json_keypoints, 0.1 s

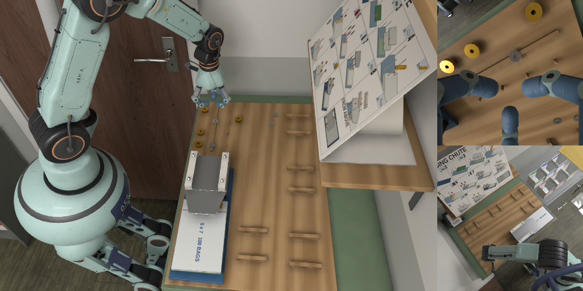R 320 297 113, 0 -1 -100, 87 49 0, 27, tips 0 -22 133, 19 10 133, -19 11 133. Base. Camera 482 -574 932, -12 64 -76, 99 11 -6
{"arm": {"points": [320.1, 298.5, 233.3, 299.6, 285.7, 113.4, 340.9, 308.8, 113.2], "thumb": [0.0, -21.6, 133.0], "index": [18.9, 10.5, 132.7], "middle": [-18.9, 10.8, 132.6]}, "base": [0.0, 0.0, 0.000]}

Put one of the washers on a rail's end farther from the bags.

{"arm": {"points": [320.7, 305.8, 174.3, 300.2, 294.1, 54.2, 341.2, 317.9, 54.3], "thumb": [0.0, -21.5, 133.1], "index": [19.2, 10.6, 132.9], "middle": [-18.8, 10.8, 132.7]}, "base": [0.0, -0.1, 0.000]}
